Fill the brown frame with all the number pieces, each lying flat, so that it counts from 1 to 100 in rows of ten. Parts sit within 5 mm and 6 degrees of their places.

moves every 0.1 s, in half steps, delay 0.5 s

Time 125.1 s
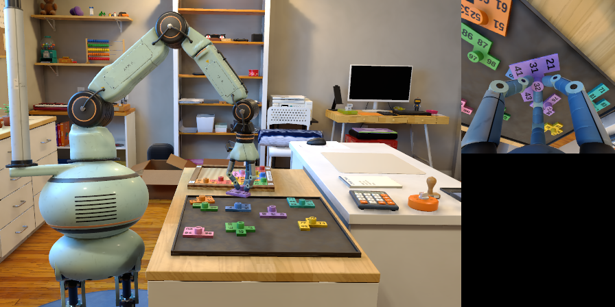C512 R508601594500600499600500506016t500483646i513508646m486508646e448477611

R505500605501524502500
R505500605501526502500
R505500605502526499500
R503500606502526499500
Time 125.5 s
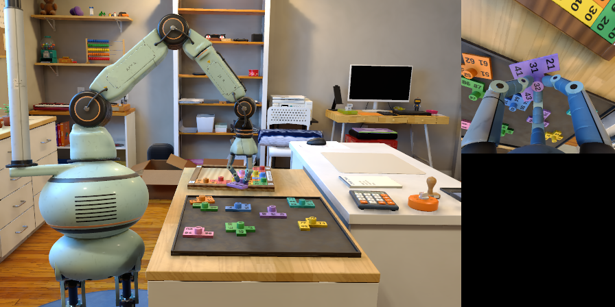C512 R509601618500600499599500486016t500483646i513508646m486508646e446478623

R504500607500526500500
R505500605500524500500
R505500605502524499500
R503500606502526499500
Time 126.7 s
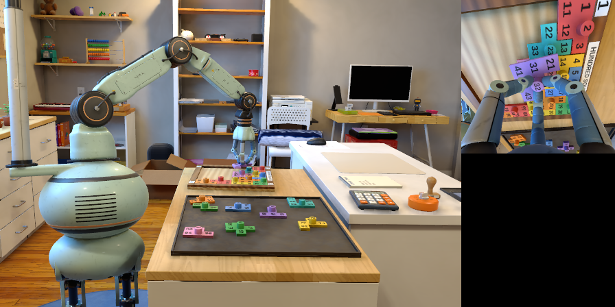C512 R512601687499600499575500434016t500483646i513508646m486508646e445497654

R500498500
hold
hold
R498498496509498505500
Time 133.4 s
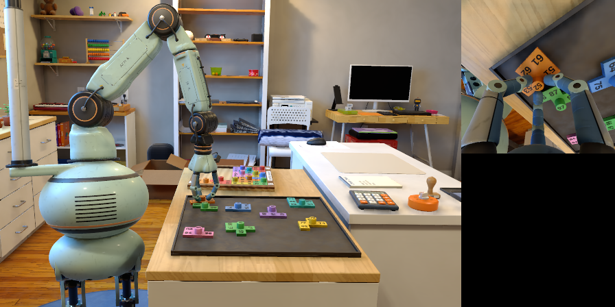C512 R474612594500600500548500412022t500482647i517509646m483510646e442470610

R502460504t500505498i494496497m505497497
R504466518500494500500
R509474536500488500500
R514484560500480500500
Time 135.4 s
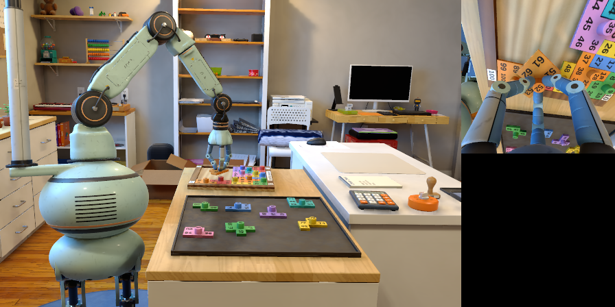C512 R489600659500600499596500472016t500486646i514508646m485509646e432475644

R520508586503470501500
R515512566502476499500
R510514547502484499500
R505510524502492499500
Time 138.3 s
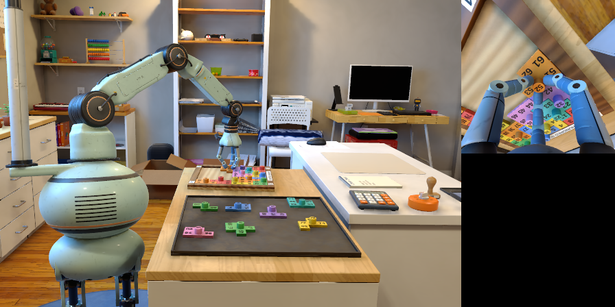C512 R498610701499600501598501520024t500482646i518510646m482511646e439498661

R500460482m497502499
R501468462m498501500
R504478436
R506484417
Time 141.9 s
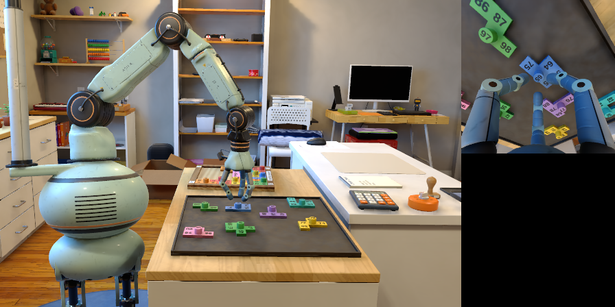C512 R504607577500600500597500524030t500476646i520512646m481511646e452479599

R500498500t500502500i496498500m504497500
R500486500i499499500m501499500
R500474500t500504498i495497497m505497497
R500464500t500508497i491495495m509496495
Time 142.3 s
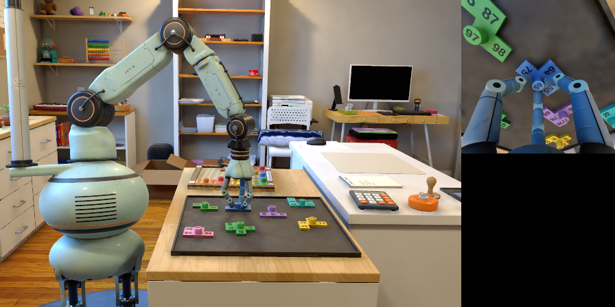C512 R504612577500600500597500524021t500481646i517509646m485509647e454482598

R499460503t500507497
R498464519i492495496
R495474540t500505498i494496497m506496497
R492484566t500504498i495496497m505497497
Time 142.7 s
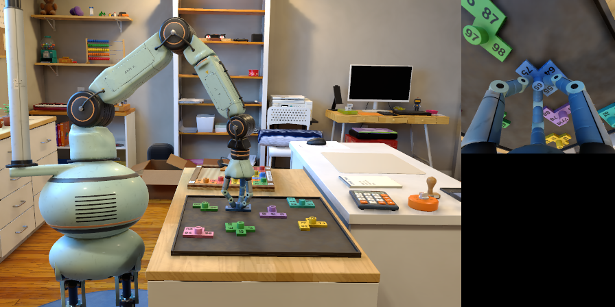C512 R504610577500600500597500524018t500482647i515509647m486508647e452480598

R488490584
R485494601
R486498607500502500500
R484500608
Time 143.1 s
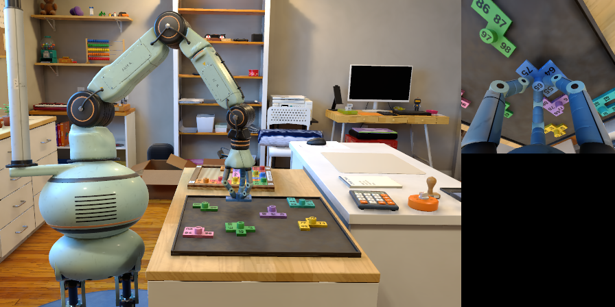C512 R504602580500600500597500524016t500484646i515509647m487508646e448476602

R485500610t500505498i493496497m506497497
R485500610t500506497i492495496
R485500610m507496496
R485500610
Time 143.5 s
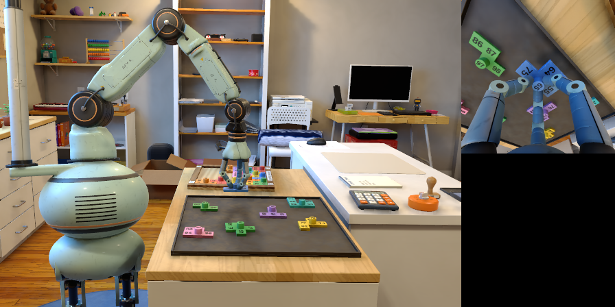C512 R501600599500600499597500523016t500483646i515509646m487507646e444473614

R485500610
R485500610503502501500m507496497
R485500610
R487500609
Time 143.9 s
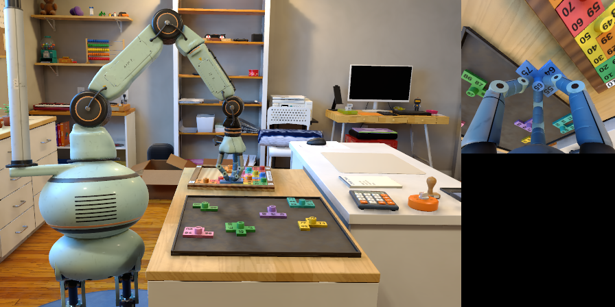C512 R498600623500600499597500523016t500484646i515509646m487508646e440473627

R485502610
R486504603
R488508593
R491512571
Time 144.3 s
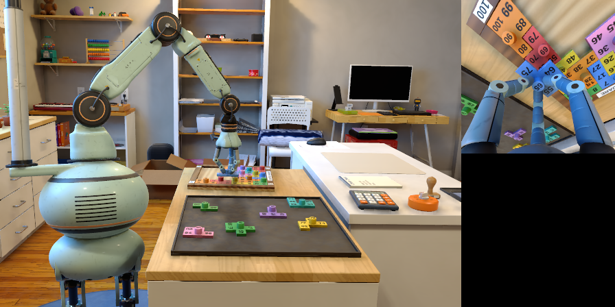C512 R495600648500600500598500522016t500483646i515509646m487507646e436475639

R493514550
R497508526
R499504507500500500500
hold
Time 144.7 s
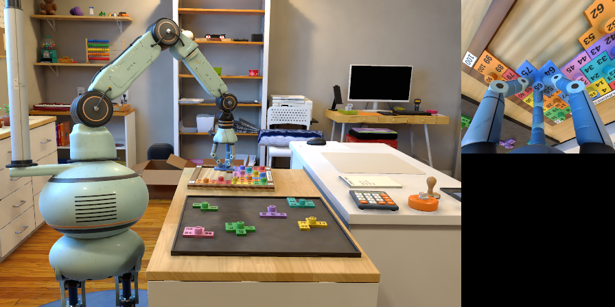C512 R492601671500600500598500522016t500483646i515509646m487507646e433480649

hold
R496500497504502498500
R496502496506502499500
R496510496
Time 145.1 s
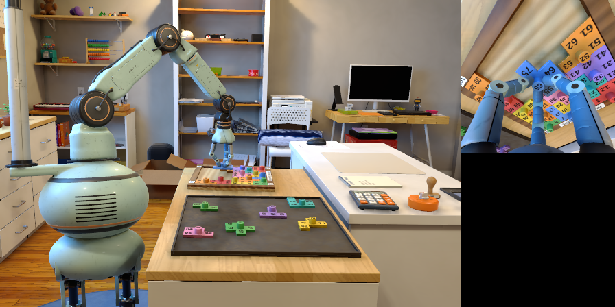C512 R491603680500600500598500522016t500483646i515509646m487507646e433482652

R499516498
R498520501
R498518501
R500516500
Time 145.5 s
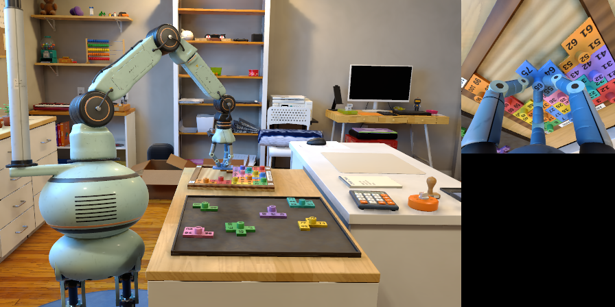C512 R490604680501600501598499521016t500483646i515509646m487507646e433481652

R502514499
R503512501
R504512503
hold
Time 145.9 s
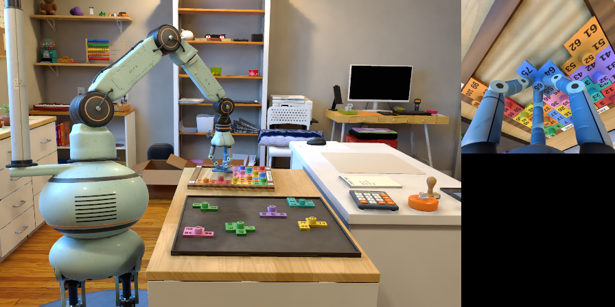C512 R490607680500600502598499521016t500483646i515509646m487507646e434483652

hold
Rt500505498i494495496m505496497
Rt500504498i495495497m504497498
Rt500503499i496497498m503498499
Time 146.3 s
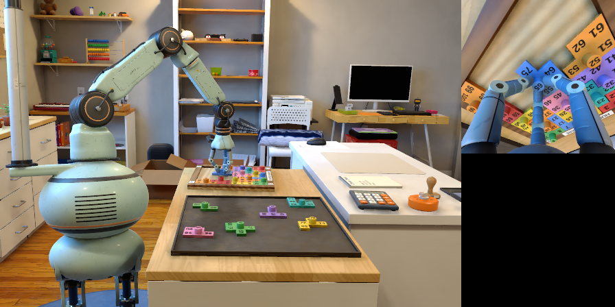C512 R490610680500600502598499521016t500483646i515509646m487507646e436485653

Rt500501500i498499500m501500500
Rt500499500i501501500m499501500
Rt500497500i502502500m497502500
Rt500497500i503502500
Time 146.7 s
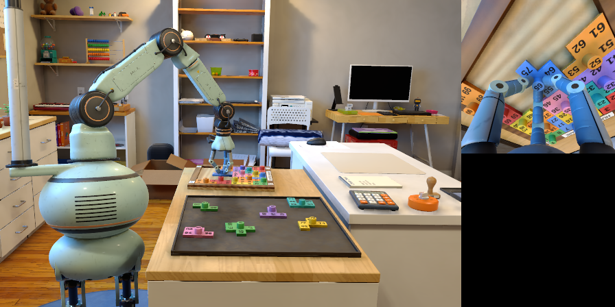C512 R491611680500600503598499521016t500483646i515508646m487507646e436485653

hold
Rm497502500
Rt500499500m497502500
R500498500
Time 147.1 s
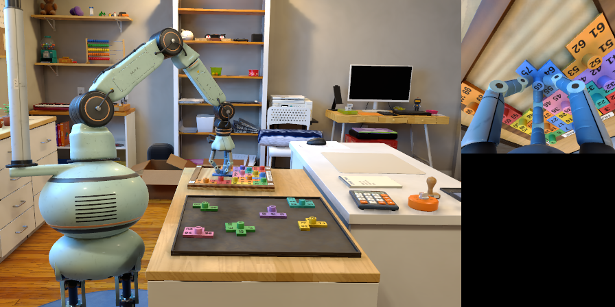C512 R491611680500600503598499521020t500481647i516509646m486508646e436485653

R500480500t500499500
R501462497t500496500i503502500m497502500
R503458483
R504468462500498500500
R505478437
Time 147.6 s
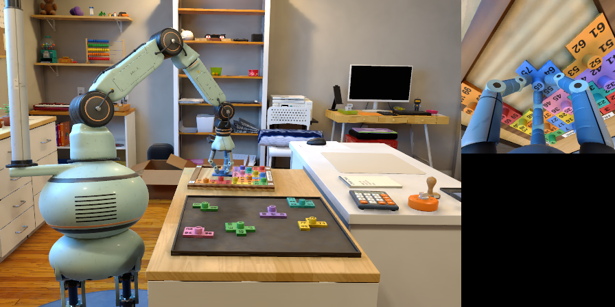C512 R491611680500600503598499521025t500479647i519511647m482510646e436485653

R509484418
R510492403500498500500
R512496398
R510500395498498501500
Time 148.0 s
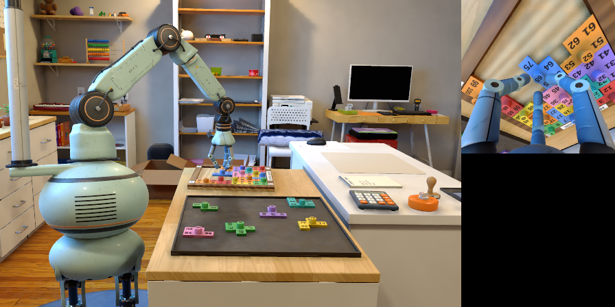C512 R491603677501600503598499521032t500475647i521512647m479512646e433480650

R510500395
R510500395
R510500395497498499500
R510500395
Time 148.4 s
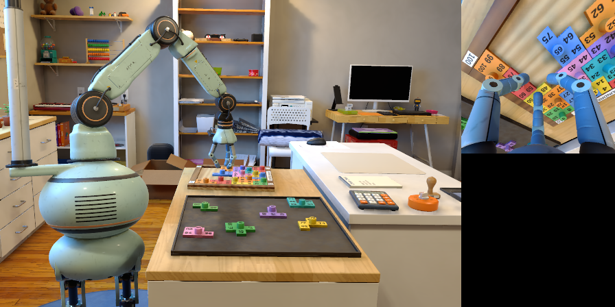C512 R493600659501600503597499523034t500475647i522513647m479512647e435475640

R511500396498498501500
R510500395498498501500
R510502395
R511500392497498499500
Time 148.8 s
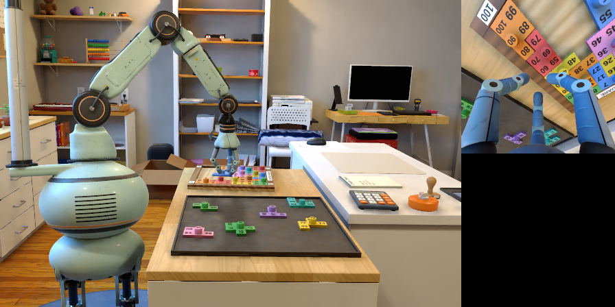C512 R495600635500600503597499523034t500475647i522513647m479512647e438472629

R512500394
R510500395498498501500
R510500395
R512500394497498499500
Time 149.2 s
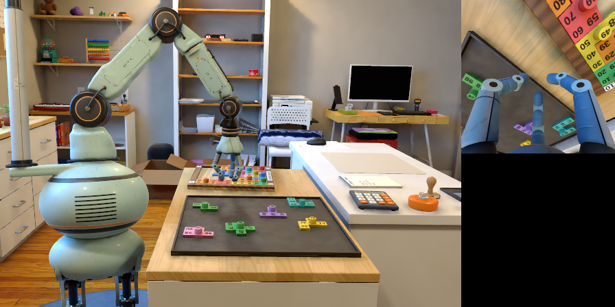C512 R497600612500600502597499525034t500475647i522513647m479512647e442472617

R510500395
R510500395497498499500
R511500396
R512502394500498500500
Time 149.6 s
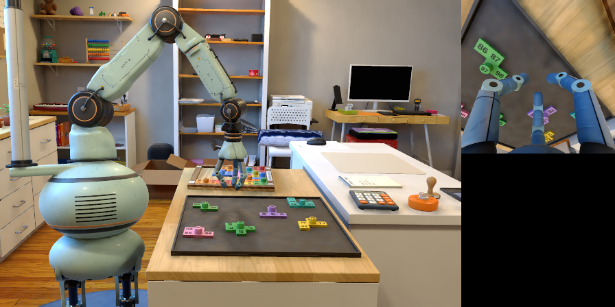C512 R499600589500600502596500527034t500475647i522513647m479512647e445473604

R512504394
R511506401497498499500
R509510411
R507516432
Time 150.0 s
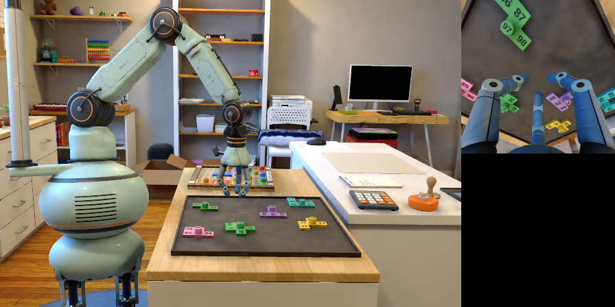C512 R502600565500600501596499528034t500475647i522513647m479512647e448476590

R504520454
R504512476
R501504493
hold
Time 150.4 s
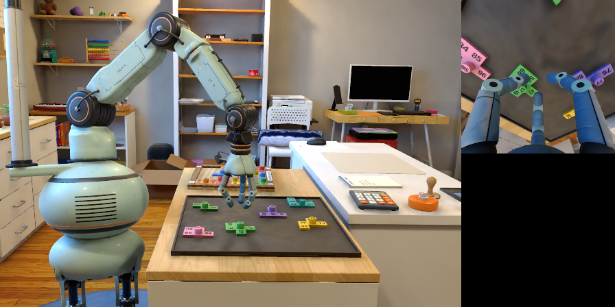C512 R504601543500600501596499529034t500475647i522513647m479512647e450482576

hold
hold
hold
R499514498500498500500t500503499i497498499m503498499
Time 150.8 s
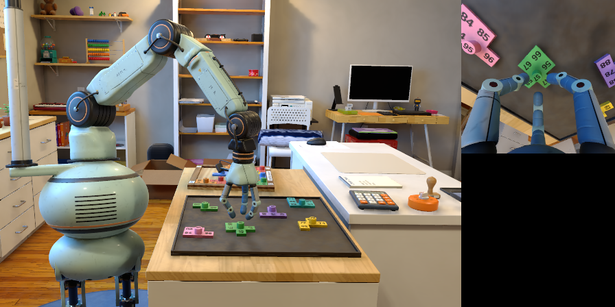C512 R505604534500600500596499529034t500475647i522513647m479512647e451485572

R501530497t500506498i493496497m507496497
R501536497t500505500i496497500m504498500
R500530500i498498501m502499501
R498518501t500502501i499499501m501499501
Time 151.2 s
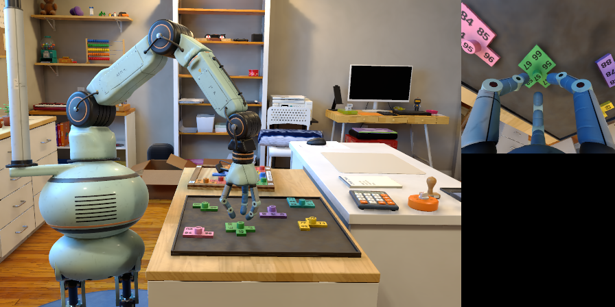C512 R505605534501600500596499529034t500475647i522513647m479512647e451485572

Rt500504501i496498501m503498501
Rt500504500i496498500m504498500
R500498500i498499500m504498500
R500488500t500499500i500500499m502499500
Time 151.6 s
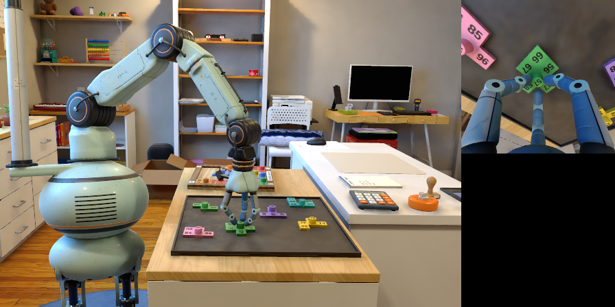C512 R505611534500600500595500530023t500480646i517510646m483510646e453489571

R500474500t500504498i494497497m504498498
R500462500t500507497i491495496m507496496
R499460503i493496497m505497497
R500464518
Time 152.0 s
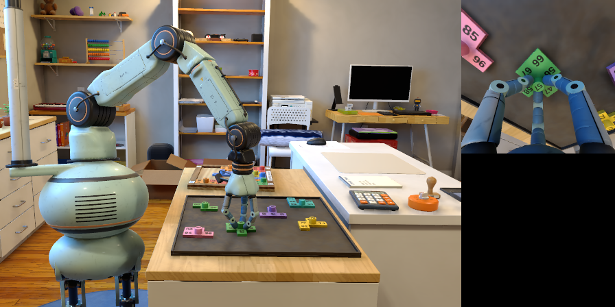C512 R504612534501600500595500530018t500483647i515509647m485508647e453489571

R498474537t500505498i494496497
R497484562
R495490580501502502500
R493494595
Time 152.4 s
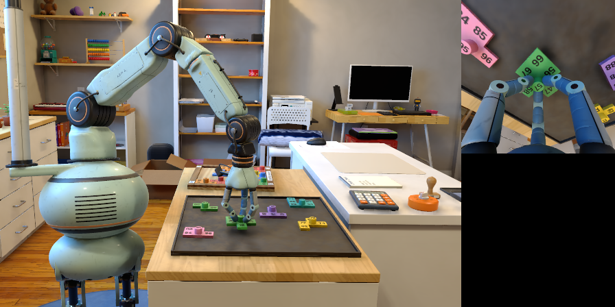C512 R504605534501600500595499530016t500483647i514508647m486508646e451485572

R494498601500502500500
R494500606500502500500
R493500604501502502500i494495497m506496497
R493500604t500506498i493495497
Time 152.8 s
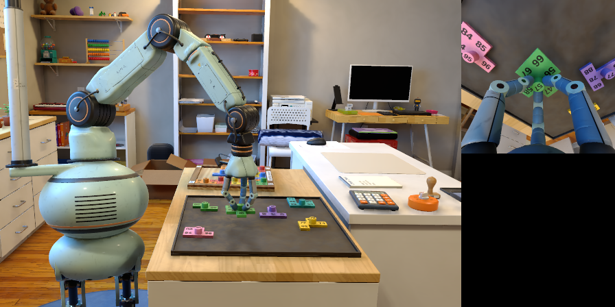C512 R504601546500600500596500530016t500484647i514509647m486508646e449480581

R494500606502502499500m507496497
R494500606502504499500
R493498604t500507497i492494496m508495496
R493500604
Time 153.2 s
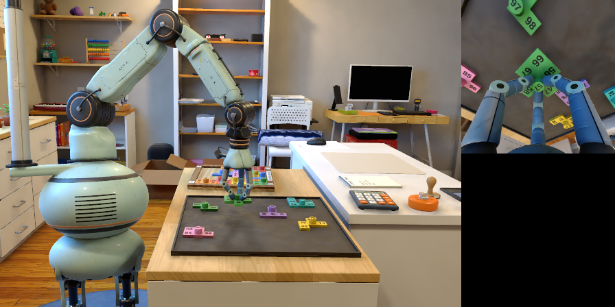C512 R503601569500600499596500528016t500484647i514508647m486508646e448476595

R493500604501502502500
R493500604t500506497i493495496m506496496
R495500603502502499500t500507497i492495496m507495496
R493500604502502499500t500506497i493495496m506496497
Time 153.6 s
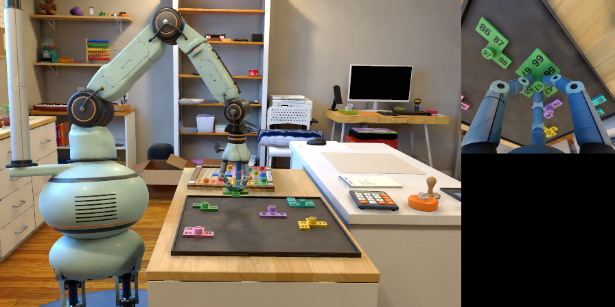C512 R501600592500600500597500526016t500484647i514508647m486508646e445473608

R494500606t500507497i492495496m507496497
R494498606500502500500t500506497i493495496m506496497
R493500604t500507497i492495496m507495496
R495500603502502499500
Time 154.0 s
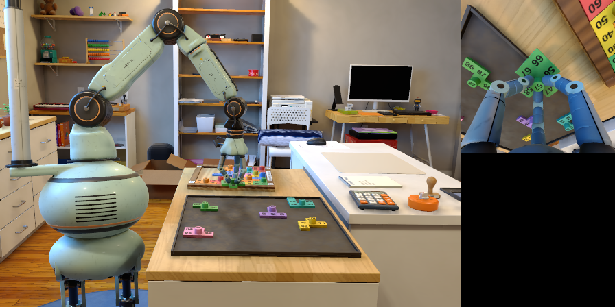C512 R500601615500600500597500525016t500484647i514508647m487508646e442473621

R493502604503502501500
R494504597503502501500i492494496
R496508587500502500500
R495512567500502500500
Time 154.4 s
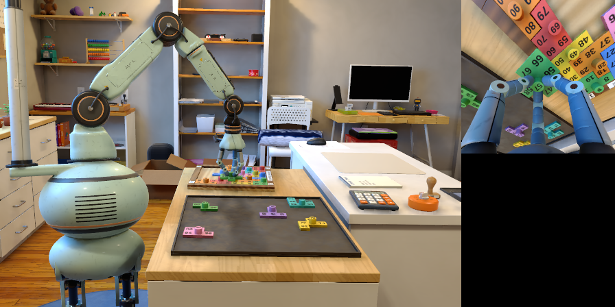C512 R499600638500600499597500524016t500484647i514508647m486508646e439475633

R497514548t500505498i495496497m505497498
R498508523
R501502506
R500500500
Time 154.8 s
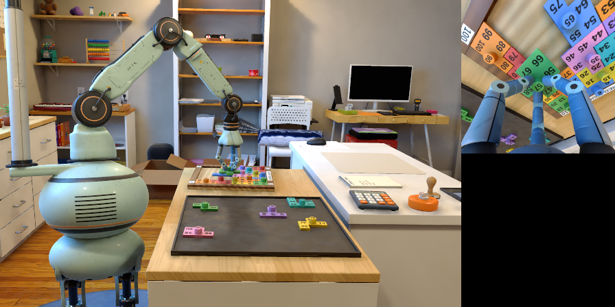C512 R498602659500600499598500522016t500484647i514508647m486508646e437479643

hold
hold
R499508498504502503500
R499518498504502504500
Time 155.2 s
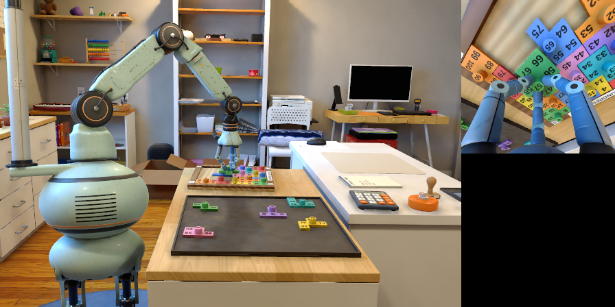C512 R497603666500600500598500521016t500483647i514508647m486508646e437481646

R499520498
R499518498501500502500
R500516500
R500514500
R500514500500502500500
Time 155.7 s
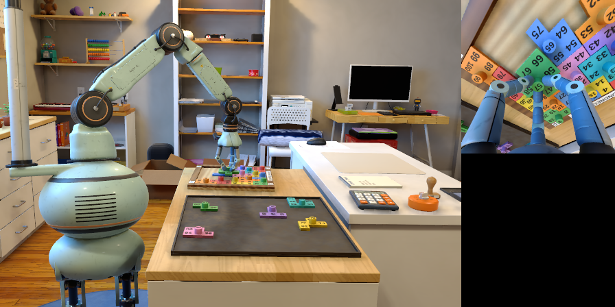C512 R497605666498600502598501521016t500483647i514508646m486508646e439482646

R500512500500504500500
hold
R500502500
hold
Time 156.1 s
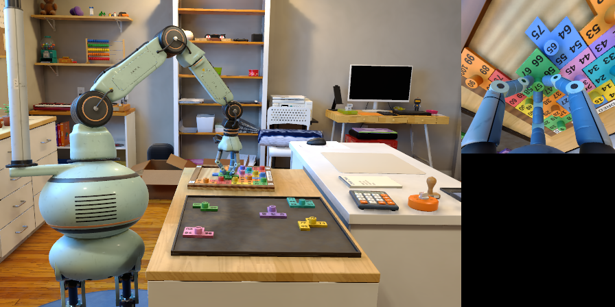C512 R497609666498600502598502521016t500483647i514508646m486508646e440484646

hold
Rt500504498i496497498m504497498
Rt500501499i499499499m501499499
Rt500499500i501501500m499501500
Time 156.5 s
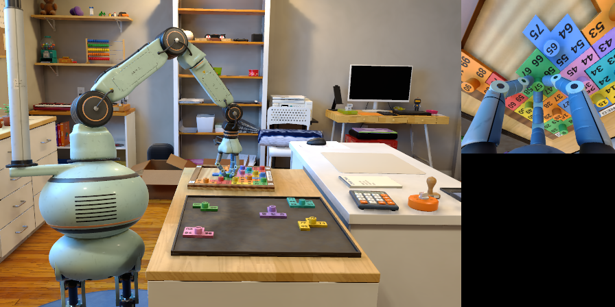C512 R497611666498600502598502519016t500483647i514508646m486508646e441485647

Rt500497500i503502500m497502500
Rt500496500i504502500m496502500
hold
Ri502501500
Rt500499500
R500496500m499501500
R500480500
R501462497t500497500i503502500m497502500
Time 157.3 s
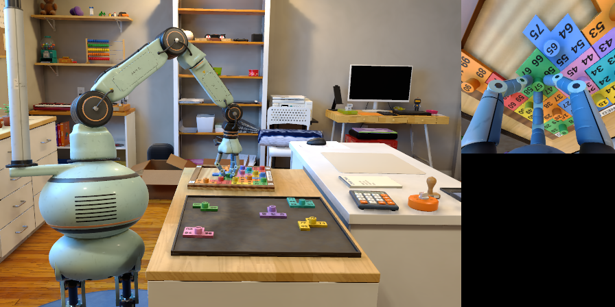C512 R497611666498600502598502519023t500480647i517510647m484510646e441485647

R507460483500498500500
R514468464500494500500
R522478440498488501500
R530484421500486500500
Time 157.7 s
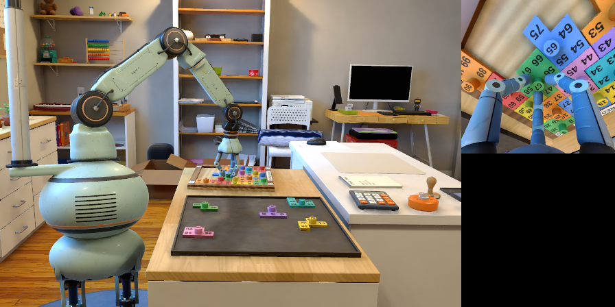C512 R497609666498600502598502519027t500478647i519511647m481511646e440484646

R535492407500484500500
R537498399499482498500
R536500397499482498500
R536500397499482498500
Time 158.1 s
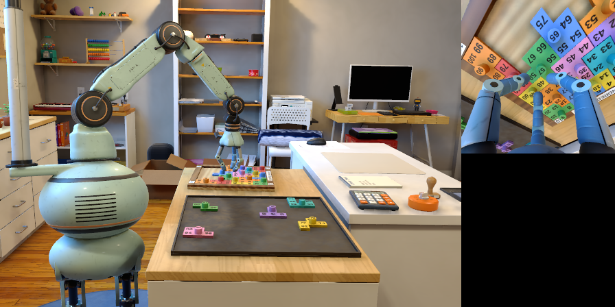C512 R500602658498600502597502523033t500475647i522512647m479512646e440480641

R538500396497484499500
R536500397497484499500
R536500397499482498500
R537502399499482498500
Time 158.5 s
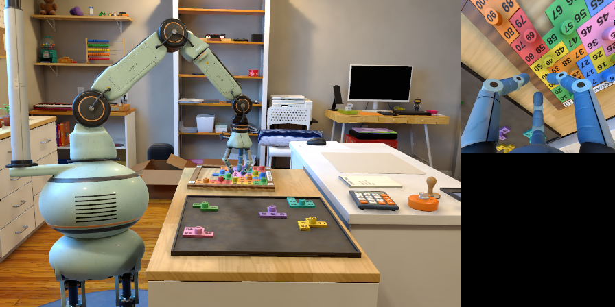C512 R507601637498600502593501536033t500475647i522513647m479512646e445479631

R537502399499482498500
R536500397499482498500
R538500396499482498500
R537502399499484498500
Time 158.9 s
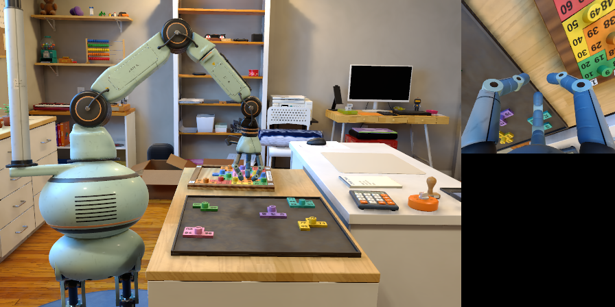C512 R515600614499600501588501548033t500475647i522513647m479512646e451481619

R535506405499484498500
R531510413499484498500
R523516433499488498500
R515520454499492498500
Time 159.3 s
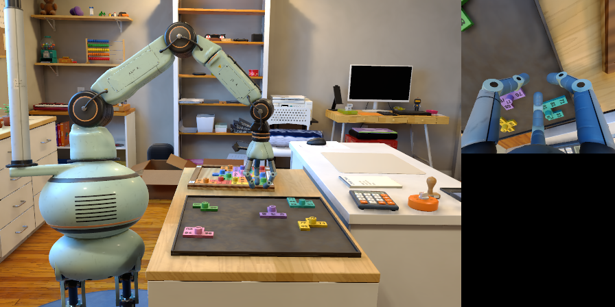C512 R523601591499600501580500559033t500475647i522513647m479512646e456485606

R508514476
hold
hold
R501500502
